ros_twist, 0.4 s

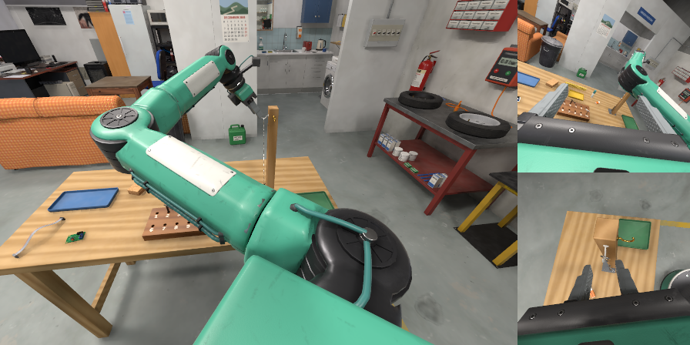R 464 -725 446, -33 -47 -82, -81 58 -1, 37. L 486 42 562, 41 -91 -7, -85 -41 32, 110. Camera 98 -78 726, 39 -70 -59, -87 -48 0

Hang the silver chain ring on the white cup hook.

right_twist: {linear: {x: 0.116, y: 0.124, z: 0.105}, angular: {x: 0.00, y: 0.00, z: 0.00}}
right_gripper: {position: 0.037}
left_twist: {linear: {x: 0.000, y: 0.001, z: 0.000}, angular: {x: 0.00, y: 0.00, z: 0.00}}
left_gripper: {position: 0.110}
